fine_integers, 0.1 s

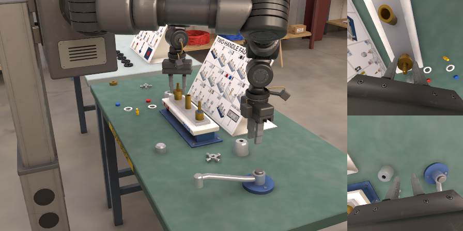R 514 -269 952, 0 0 -100, 1 -100 0, 29. L 431 162 969, 0 0 -100, -87 49 0, 37. Base. Camera -68 -1150 1505, 31 85 -42, 94 -35 -2
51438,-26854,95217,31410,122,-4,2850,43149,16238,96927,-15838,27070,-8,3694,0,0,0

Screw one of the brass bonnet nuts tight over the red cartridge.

51443,-26896,95212,31417,121,-1,2851,43181,16233,96817,-13016,28594,-1,5194,-7,1,2
